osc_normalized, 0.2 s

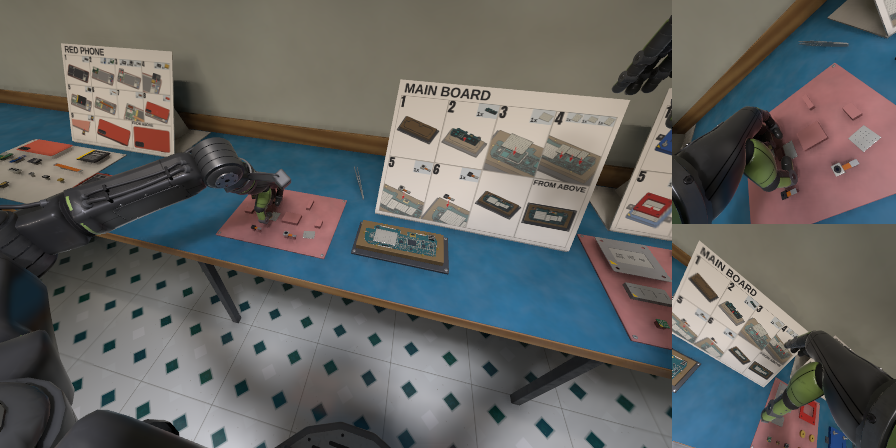R 533 -253 326, 0 0 -100, 100 0 0, 96, tips 15 -12 123, 21 106 124, 4 106 125, -13 107 122, -28 104 102. L 520 299 16, 0 0 -100, -100 -1 0, 17, tips 16 -24 106, 17 -69 107, 6 -44 74, -10 -40 66, -21 -39 59. Base. Head 16 44. Camera 101 23 442, 69 20 -70, 27 -96 0

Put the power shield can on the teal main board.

[0.000, 0.000, 0.000, 0.000, 0.000, 0.000, -1.00, 0.000, 0.000, 0.000, 0.000, 0.000, 0.000, 0.000, 0.000, 0.000, 0.000, 0.000, 0.000, 0.000, 0.000, 0.000, -0.006, -0.002, -0.049, 0.000, 0.000, 0.000, 0.60, 0.000, 0.000, 0.000, 0.000, 0.000, 0.000, 0.000, 0.000, 0.000, 0.000, 0.000, 0.000, 0.000, 0.000, 0.000, 0.000, 0.000, 0.000, 0.000, 0.000]
